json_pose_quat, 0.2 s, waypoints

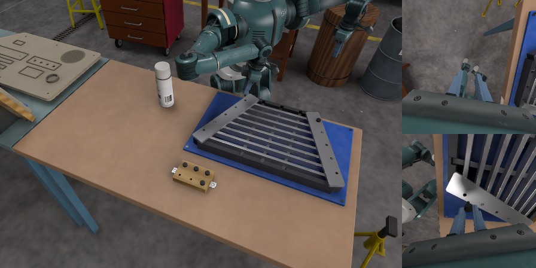R 279 -211 135, -8 -18 -98, 88 -47 1, 17. L 325 246 209, 0 0 -100, 38 -92 0, 28. Base. Camera 1034 -827 936, -58 30 -75, 47 89 0
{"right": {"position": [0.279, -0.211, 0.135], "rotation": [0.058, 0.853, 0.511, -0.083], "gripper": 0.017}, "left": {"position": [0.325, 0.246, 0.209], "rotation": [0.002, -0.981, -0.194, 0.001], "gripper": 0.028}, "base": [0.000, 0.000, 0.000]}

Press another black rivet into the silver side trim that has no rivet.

{"right": {"position": [0.274, -0.204, 0.125], "rotation": [0.053, 0.857, 0.507, -0.083], "gripper": 0.000}}
